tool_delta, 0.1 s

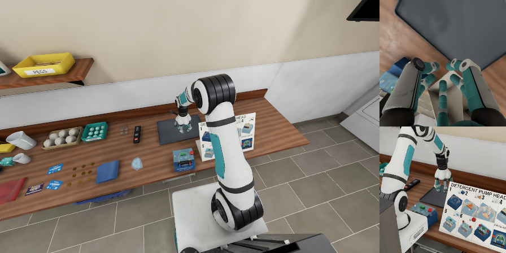R -42 727 599, 0 100 0, 100 0 5, 34, tips 0 -25 146, 24 -8 147, 14 21 146, -14 21 147, -24 -8 146. Base. Camera 881, 0 76 65, 100 0 0

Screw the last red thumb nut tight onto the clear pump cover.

R530538500500500462499t500500500i500500500m500500500r500500500l501500500 B500500500
